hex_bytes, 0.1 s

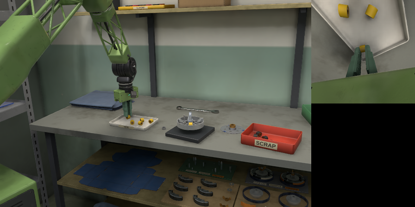R -152 496 1405, 0 100 -1, -71 0 -70, 13. Base. Camera 511, -1 30 96, 100 4 0

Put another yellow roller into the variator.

8047FB793800800800FFF800800800
